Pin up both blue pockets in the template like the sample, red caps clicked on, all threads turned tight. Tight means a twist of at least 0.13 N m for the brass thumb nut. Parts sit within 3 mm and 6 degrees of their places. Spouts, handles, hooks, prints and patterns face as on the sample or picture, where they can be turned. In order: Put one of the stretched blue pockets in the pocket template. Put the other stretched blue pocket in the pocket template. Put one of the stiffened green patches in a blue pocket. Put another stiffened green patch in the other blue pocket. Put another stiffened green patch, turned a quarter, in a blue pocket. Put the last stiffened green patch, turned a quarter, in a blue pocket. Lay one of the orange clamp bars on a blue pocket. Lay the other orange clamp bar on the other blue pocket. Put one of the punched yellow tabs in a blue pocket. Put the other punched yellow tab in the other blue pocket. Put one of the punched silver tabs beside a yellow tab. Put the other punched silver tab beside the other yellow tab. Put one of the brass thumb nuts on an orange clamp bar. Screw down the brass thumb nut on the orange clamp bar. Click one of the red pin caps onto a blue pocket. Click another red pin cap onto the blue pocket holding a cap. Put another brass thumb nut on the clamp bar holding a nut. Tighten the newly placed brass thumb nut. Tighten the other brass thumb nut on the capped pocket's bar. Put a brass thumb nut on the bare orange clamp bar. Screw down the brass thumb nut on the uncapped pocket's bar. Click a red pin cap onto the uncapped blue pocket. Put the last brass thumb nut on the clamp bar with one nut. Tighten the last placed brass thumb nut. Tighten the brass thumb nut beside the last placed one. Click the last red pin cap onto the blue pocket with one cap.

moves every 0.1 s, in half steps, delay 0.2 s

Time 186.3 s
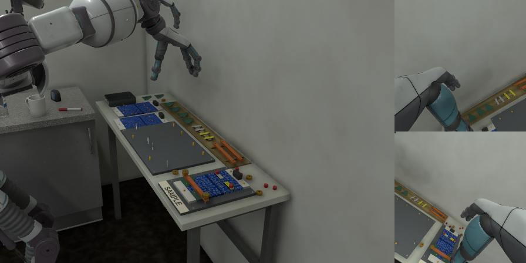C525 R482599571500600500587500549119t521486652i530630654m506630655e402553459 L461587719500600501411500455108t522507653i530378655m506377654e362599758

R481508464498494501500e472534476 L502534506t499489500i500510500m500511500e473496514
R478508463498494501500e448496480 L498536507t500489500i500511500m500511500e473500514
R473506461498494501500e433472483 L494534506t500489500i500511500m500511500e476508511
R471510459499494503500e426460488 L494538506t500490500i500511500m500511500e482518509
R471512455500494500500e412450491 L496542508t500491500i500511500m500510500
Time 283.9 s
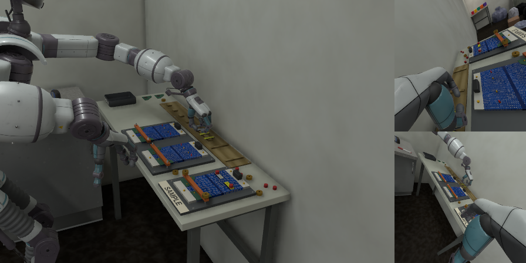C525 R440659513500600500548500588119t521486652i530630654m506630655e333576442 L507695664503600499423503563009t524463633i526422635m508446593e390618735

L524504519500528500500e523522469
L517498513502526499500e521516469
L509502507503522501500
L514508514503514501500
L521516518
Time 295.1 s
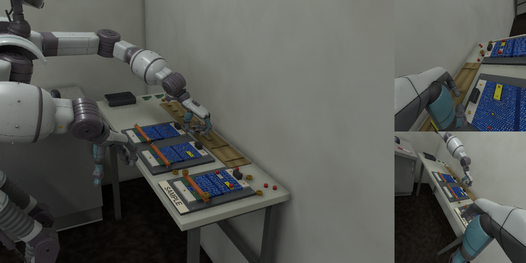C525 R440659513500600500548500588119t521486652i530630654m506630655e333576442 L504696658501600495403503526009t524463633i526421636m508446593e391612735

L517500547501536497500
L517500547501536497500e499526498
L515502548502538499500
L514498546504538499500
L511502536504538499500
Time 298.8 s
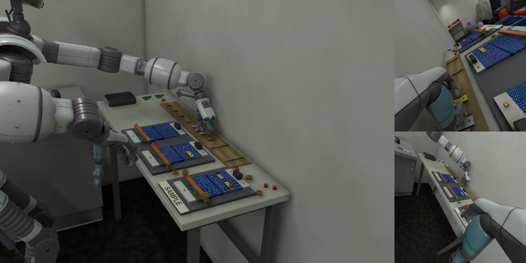C525 R440659513500600500548500588119t521486652i530630654m506630655e333576442 L512708685502600499447502585001t525458632i527426634m509445583e394631727

Lm500500501
Lm500500502
Lm500500503
Lm500500504
L500496500t500500501m500500504
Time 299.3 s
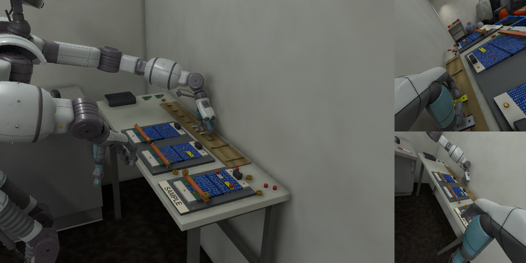C525 R440659513500600500548500588119t521486652i530630654m506630655e333576442 L512708685502600499447502585001t524457632i527426635m509445584e394630727

L500480500
L496460499m500500502e496474514
L478446499500498500500m500500502e481462536
L461444499500494500500e465462552
L463464498498482501500i500500501e460472550
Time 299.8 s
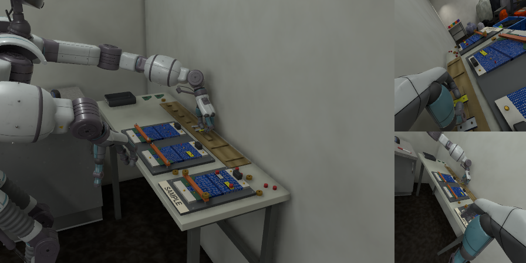C525 R440659513500600500548500588119t521486652i530630654m506630655e333576442 L512702685502600499446502584002t524458634i527426635m509446589e393628729

L478482499496470501500m500500501e467476539
L487498498496464501500e471476533
L487502498498462501500i500500499
L478498499498462501500
L470498498497464499500
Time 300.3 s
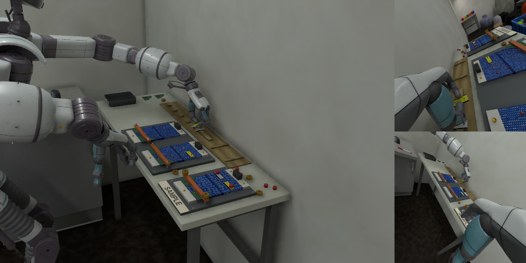C525 R440659513500600500548500588119t521486652i530630654m506630655e333576442 L504696684502600498428503569002t524458634i527426636m509446591e385619740

L465500497497464499500
L463500498498462501500
L465500497498462501500m500500501
L465502497498462501500
L464502496498462501500
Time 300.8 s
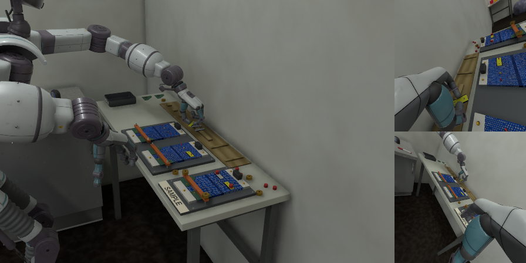C525 R440659513500600500548500588119t521486652i530630654m506630655e333576442 L496695684503600497409504541002t524458634i527425635m509446591e377610748

L463500498498462501500
L465500497498462501500e479512512
L465500497498462501500
L467498497498462501500
L464504496498464501500
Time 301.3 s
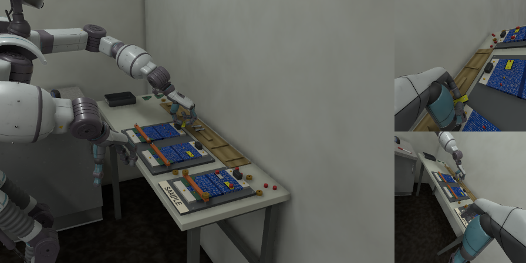C525 R440659513500600500548500588119t521486652i530630654m506630655e333576442 L486695683504600496400504506002t524458634i527425635m509446591e370611753

L465502497498464501500
L465500497498462501500e496514501
L467502497500462500500e503512497
L471502495501464502500e508512493
L480500497499466503500e513512489
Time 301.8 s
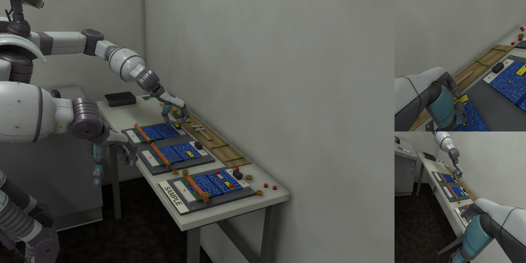C525 R440659513500600500548500588119t521486652i530630654m506630655e333576442 L477695682506600495404504472002t524458634i527425635m509446591e367616754

L486504496499468503500e517512488
L480516497501478502500
L475526496
L480534498501498502500
L492534501
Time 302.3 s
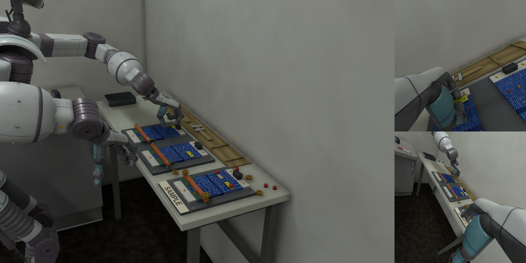C525 R440659513500600500548500588119t521486652i530630654m506630655e333576442 L471697681506600496415503448002t524458634i527425635m509446591e369620752

L498524501
hold
hold
hold
L500500500497502499500
L500500500494504500500
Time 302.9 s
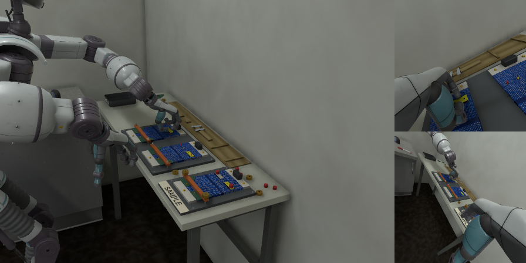C525 R440659513500600500548500588119t521486652i530630654m506630655e333576442 L469703681506600496415503447002t524458634i527425635m509446591e368624752

L500502500489508500500
L501502502489508500500e481494513
L501502502491508499500
L502500499494506500500
L500504500
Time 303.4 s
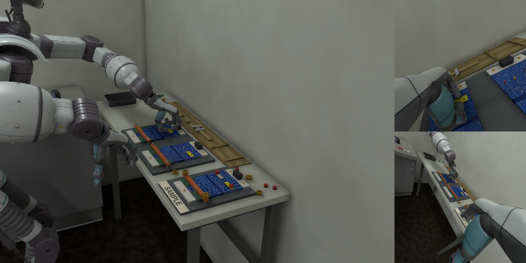C525 R440659513500600500548500588119t521486652i530630654m506630655e333576442 L469703681506599490413500451002t524458634i527425635m509446591e365624754

L500504500
L500506500
L500508500
L500512500
L500512500
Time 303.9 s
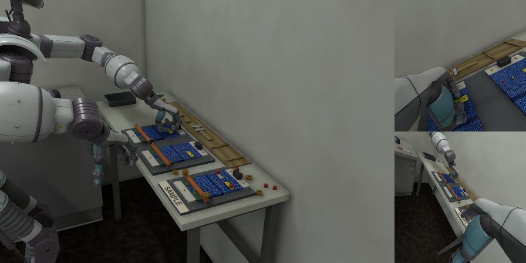C525 R440659513500600500548500588119t521486652i530630654m506630655e333576442 L469704681505599487411498454002t524458634i527425635m509446591e363624755

L500508500
hold
hold
L500502500498500501500
hold
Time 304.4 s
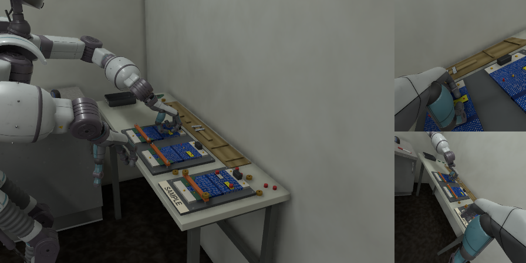C525 R440659513500600500548500588119t521486652i530630654m506630655e333576442 L469706681505599487411499453002t524458634i527425635m509446591e363625754

Lt500501500i500499500
hold
Lt500502500i500498500
Lt500502500i500498500
Lt500504500i499497500
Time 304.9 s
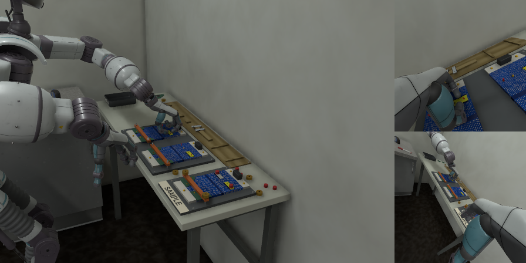C525 R440659513500600500548500588119t521486652i530630654m506630655e333576442 L469706680505599486411498453003t524458634i527425635m509446591e363625754

hold
Li500499500
hold
L500488500
L500470500
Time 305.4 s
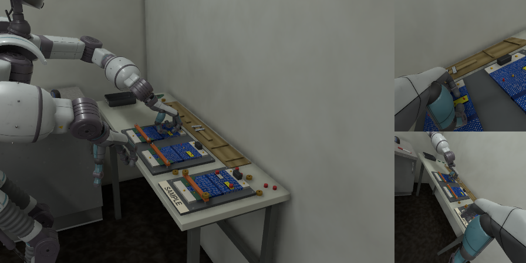C525 R440659513500600500548500588119t521486652i530630654m506630655e333576442 L469706681505599486411498453008t524462633i526421635m509446591e363625754

L509454507500502500500e500470506
L524452519502506499500m500500501e501462508
L531460521502516499500
L522482514504526499500i500499500m500500501
L513494508505534496500
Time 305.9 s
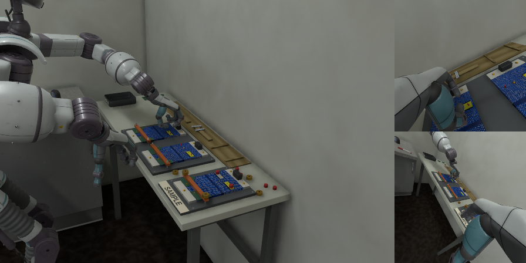C525 R440659513500600500548500588119t521486652i530630654m506630655e333576442 L472698682505599487411499455009t524463634i526421635m509446592e363620756

L509500507505538496500e487482511
L512498511505538496500e489476510
L521498516505536496500e496478506
L526500519505536496500e501478502
L526500519503536497500e504476501
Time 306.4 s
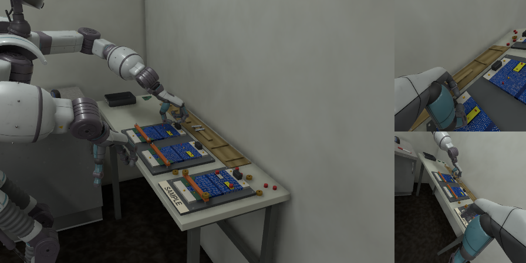C525 R440659513500600500548500588119t521486652i530630654m506630655e333576442 L476695685504599490401502484009t524463634i526420635m509446593e361614758

L526498519503538497500
L526502519506538498500
L526498519505536496500
L526498519505536496500
L526500519505536496500
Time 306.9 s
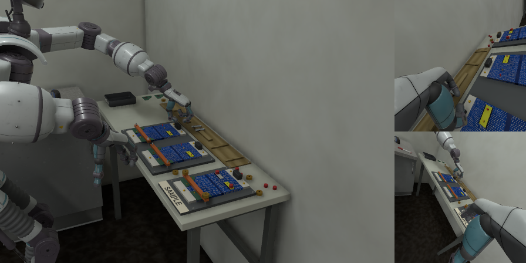C525 R440659513500600500548500588119t521486652i530630654m506630655e333576442 L483696691504600494402505519009t524463634i526420635m509446593e363608757

L526500519505538496500
L526500519506538498500
L526500519506538498500
L525500517505538496500e518534485
L524500519505536496500
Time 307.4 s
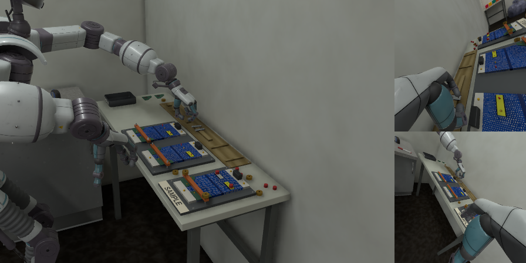C525 R440659513500600500548500588119t521486652i530630654m506630655e333576442 L490695696505600497414506551009t524463634i526420635m509446593e368608755

L526500519505536496500
L525502517506538498500
L522502515506538498500
L514500510505536496500e529514475
L508502506505534496500
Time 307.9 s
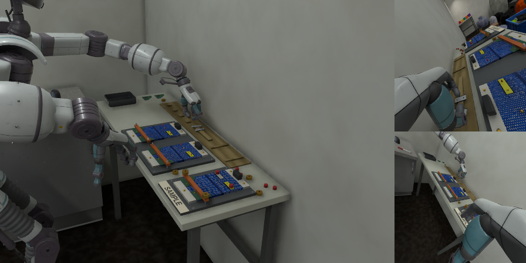C525 R440659513500600500548500588119t521486652i530630654m506630655e333576442 L497695701508600500437505578009t524463634i526420635m509446593e374618750

L506498506506532498500
L510510509506524498500
L522524515
L522538514
L512542509
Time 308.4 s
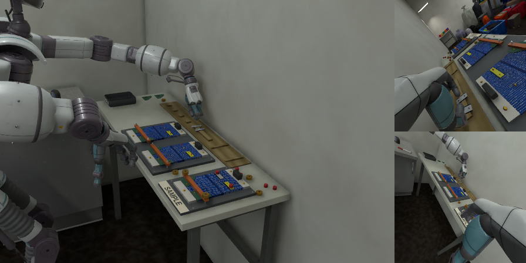C525 R440659513500600500548500588119t521486652i530630654m506630655e333576442 L500696704511599502463503593009t524463634i526420635m509446593e381621743

L503528503
L500512500
hold
L500500500
hold
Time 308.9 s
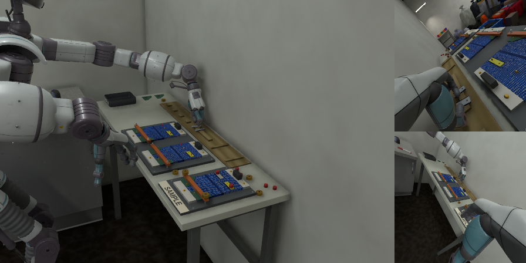C525 R440659513500600500548500588119t521486652i530630654m506630655e333576442 L503704706511599502464502593009t524463634i526420635m509446593e384626739

L500506500
L498516501501500502500e505500496
L498522501e506504494
L500518500e502506495
L499512498
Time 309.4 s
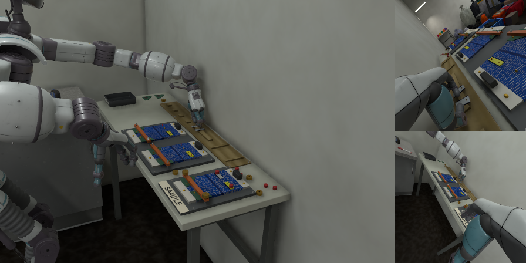C525 R440659513500600500548500588119t521486652i530630654m506630655e333576442 L503706706510599502464502593009t524463634i526420635m509446593e384627739

hold
L500504500t500498500i500501501
Lt500496500i500504501
Lt500498499i500501500
Lt500497499i500502499m500500496
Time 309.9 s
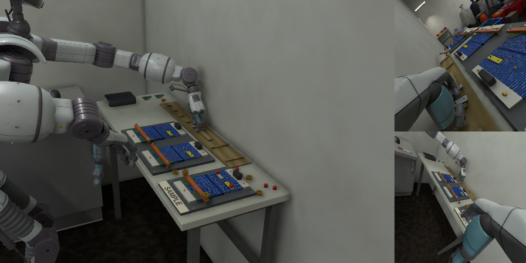C525 R440659513500600500548500588119t521486652i530630654m506630655e333576442 L503708706510599502464502593008t524462633i527421635m509446593e385627738

Li500502499
Lm500500496
Lm500500496
Lt500498499m500500496
Lm500500496
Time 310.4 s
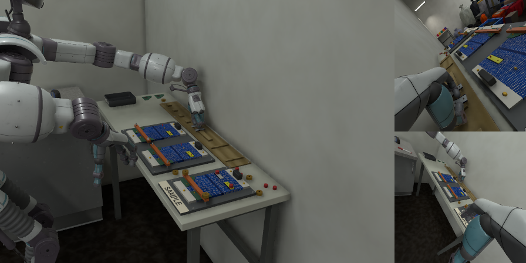C525 R440659513500600500548500588119t521486652i530630654m506630655e333576442 L503708706510599502464502593004t524459633i527424634m509446588e385628738

Lm500500497
hold
hold
L500500500i500502500
hold
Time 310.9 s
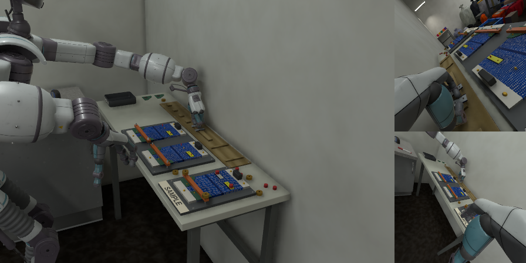C525 R440659513500600500548500588119t521486652i530630654m506630655e333576442 L503708706510599502464502593003t524458632i527424634m509445583e385628738

L501500502
Lt500498500
L500500500
Li500502500
L500500500
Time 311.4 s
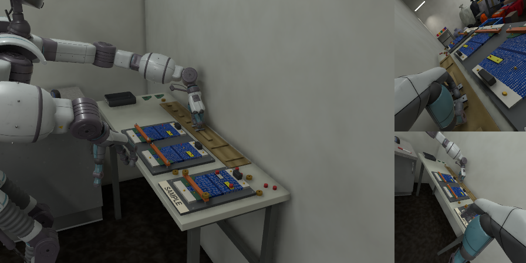C525 R440659513500600500548500588119t521486652i530630654m506630655e333576442 L503708706510599502464501593002t524458633i527425634m509445583e385627738

L500496500t500498499
L500482500
L499462496
L494444477t500499500
L488442460498498501500m500500501e488466519
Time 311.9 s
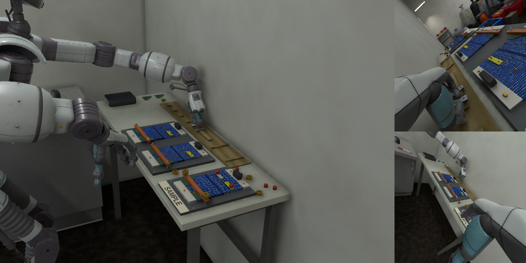C525 R440659513500600500548500588119t521486652i530630654m506630655e333576442 L503705706510599502464501593001t524457633i527425635m509445583e384627738

L489462464498486501500m500500503e483468523
L495484479498472501500i500501500e479476524
L495500487498464501500t500499500m500500503e476482523
L497500484498462501500t500500501m500500503e480476522
L493502473498464501500m500500503e483470519
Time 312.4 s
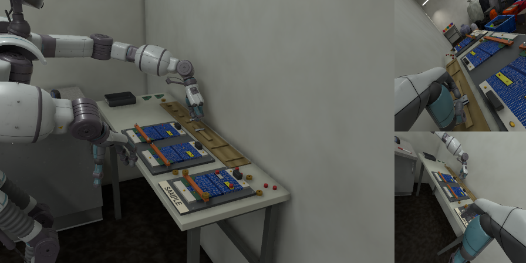C525 R440659512500600500548500588119t521486652i530630654m506630655e333576442 L501695698509600503451502587002t524457633i527425635m509446586e381619744

L489500462497464499500i500500499e490462514
L489496457499464498500t500499499m500500502
L487500458499464498500
L487502458498464501500
L490500459498464501500t500498499i500502500
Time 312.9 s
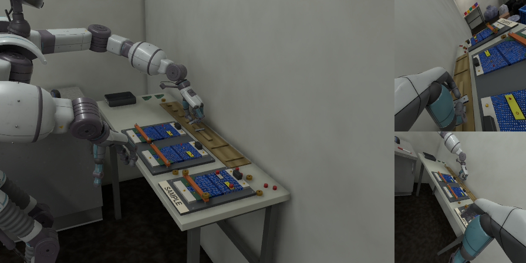C525 R440659513500600500548500588119t521486652i530630654m506630655e333576442 L498695690508600505424503565003t524458634i527425635m509446589e378609748

L489500457498464501500m500500499
L487500456498462501500t500497499m500500497e512486492
L487500458497462499500t500498499m500500496e510502492
L490502459497462499500
L492498458498464501500t500499499m500500499
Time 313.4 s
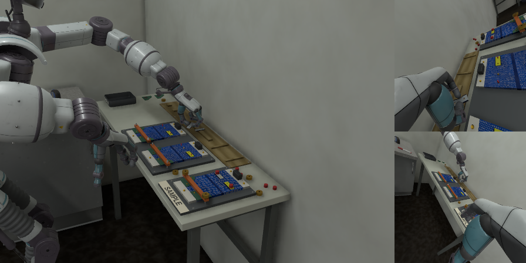C525 R440659513500600500548500588119t521486652i530630654m506630655e333576442 L495696678506600506407503536001t524457633i527425635m509446588e381600746

L489500457498464501500m500500501
L489500457500464500500t501500500m500500502
L489502457500462500500t500500501i500501500m500500503e527520474
L489500457500462500500e530514470
L488500455500464500500m500500502e533516467
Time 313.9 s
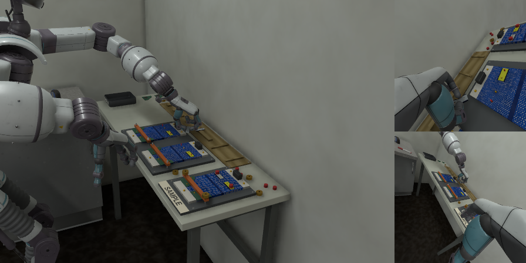C525 R440659513500600500548500588119t521486652i530630654m506630655e333576442 L492696667504600505400504503002t525458633i527425635m509446587e385606742

L487502458500464500500t500499499e534516465
L487500458500464500500m500500501e535514460
L490498459498464501500m500500501e534514458
L491502463499464503500i500500499e535516456
L493504475501466502500m500500501e529514462
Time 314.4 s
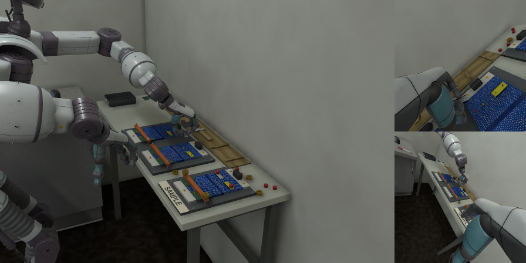C525 R440659513500600500548500588119t521486652i530630654m506630655e333576442 L489695656503600505405504469002t524458634i527425636m509446590e393611734

L497502484500472500500e523512469
L495514480500482500500i500501500e519514474
L491528475
L493534481t500498499i500502499m500500498
L499532492
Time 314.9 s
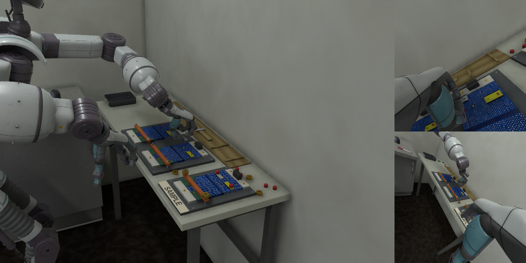C525 R440659513500600500548500588119t521486652i530630654m506630655e333576442 L487698649501600504415503447002t524458633i526424635m509446591e400615725

L499522498t500499499
L500508500i500501500
hold
Li500502500m500500499
hold
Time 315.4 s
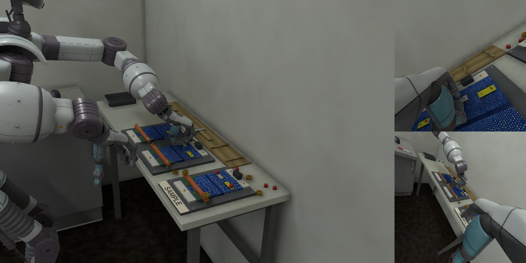C525 R440659513500600500548500588119t521486652i530630654m506630655e333576442 L487703647501600505415503447002t524458633i527425635m509446589e401619722

L498500501499500496500t500499500i500501499
L498500501495502491500
L496500501493506486500m500500501
L497498503492506484500
L496500501493506486500t500499500m500500502e480504522
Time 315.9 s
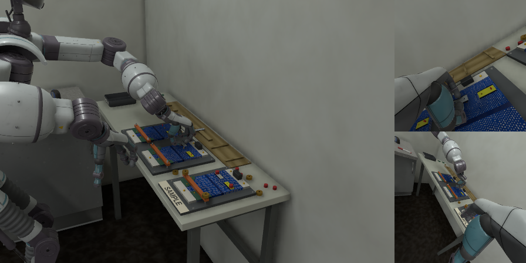C525 R440659513500600500548500588119t521486652i530630654m506630655e333576442 L487703647505600502415506448002t524458633i527425635m509446588e400620724

L498502501494504489500
Li500501500
hold
hold
hold
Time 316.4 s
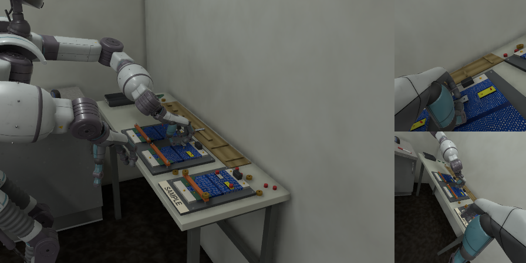C525 R440659513500600500548500588119t521486652i530630654m506630655e333576442 L487703647515599497414512451002t524458634i527425635m509446590e395622728

L501500502497500499500
L501502502m500500501
L501504502
L500506500498500501500
L500508500
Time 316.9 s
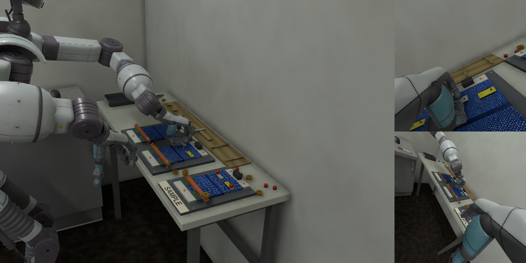C525 R440659513500600500548500588119t521486652i530630654m506630655e333576442 L487703647515599496414511451002t524458634i527425635m509446591e395622729

L500508500
L500508500
L500510500
L500508500
hold
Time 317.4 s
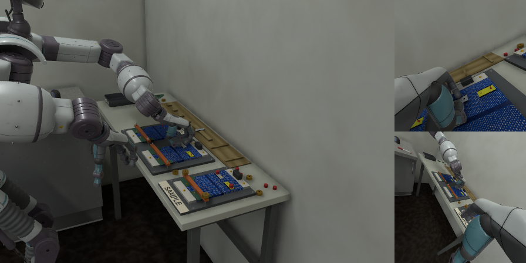C525 R440659513500600500548500588119t521486652i530630654m506630655e333576442 L487705647515599495414511450002t524458634i527425635m509446591e394624729

hold
Lt500499500i500501500
Lt500501500i500501500
Li500499500
hold
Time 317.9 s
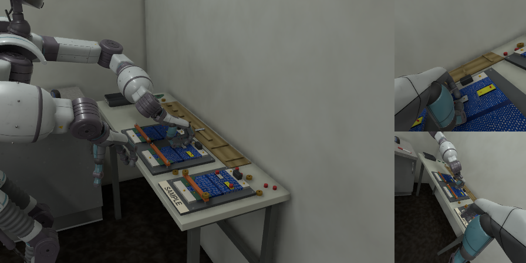C525 R440659513500600500548500588119t521486652i530630654m506630655e333576442 L487706647515599495414511450002t524458634i527425635m509446591e394624729

Lt500502500i500498500
hold
Lt500504500i499497500
Lt500504500
Lt500504500
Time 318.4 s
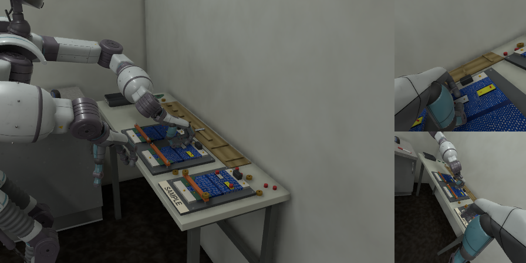C525 R440659513500600500548500588119t521486652i530630654m506630655e333576442 L487706647515599495414511450005t524460633i526423636m509446591e394624729

hold
L500490500t500502501
L500472500e503480503
L506456511502502499500t500500501m500500501e500468511
L513450530502506499500t500499500e489462523
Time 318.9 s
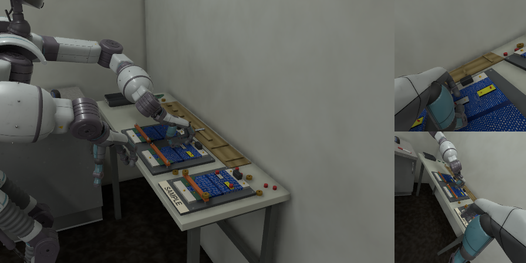C525 R440659513500600500548500588119t521486652i530630654m506630655e333576442 L487705647515599495414511450010t524464633i526421636m509446591e394624729

L515462537501514502500m500500501
L512478528501526502500t500499499
L508496523503534501500m500500501
L511498526503536501500e475474530
L514500533503538501500e475470530
